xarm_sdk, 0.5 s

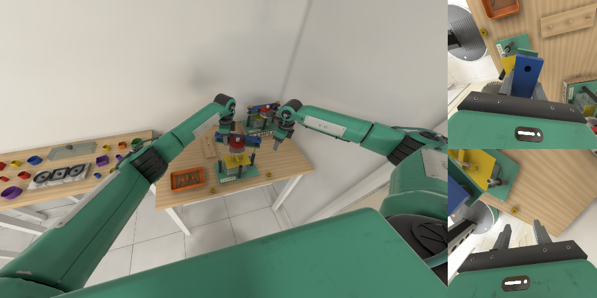R 578 -415 1022, 0 -1 -100, 64 -77 0, 50. L 656 -163 1039, -2 -5 -100, 92 -38 0, 36. Base. Camera 134 -22 1585, 64 -16 -75, -24 -97 0
right.set_servo_cartesian([577.7, -415.5, 1021.9, 179.8, 0.4, 40.0])
right.set_gripper_position(390)
left.set_servo_cartesian([656.5, -162.8, 1038.8, -179.8, 2.9, 67.7])
left.set_gripper_position(276)
base.move(0.0, 0.0, 0.0)

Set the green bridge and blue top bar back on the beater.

right.set_servo_cartesian([545.9, -419.5, 979.3, 180.0, 0.8, -13.0])
left.set_servo_cartesian([650.5, -161.7, 1032.7, -179.5, 3.7, 77.7])
left.set_gripper_position(199)
